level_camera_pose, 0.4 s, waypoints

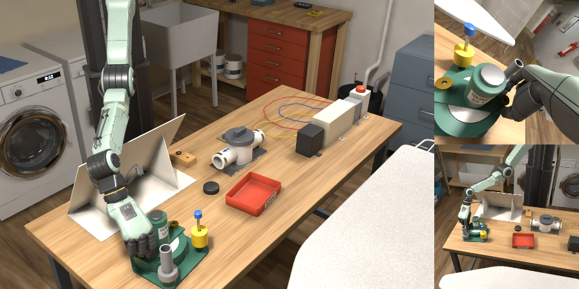R -221 894 887, -2 100 3, 62 4 -78, 14, tips 10 33 149, 30 78 151, 9 53 84, -14 50 76. Base. Camera 1819, -1 53 85, 100 1 0
R445724472498600503562504422014t500500500i500500500m500500500r500500500 B500500500

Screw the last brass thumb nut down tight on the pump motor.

R445724472498600503562504422000t498516499i503484498
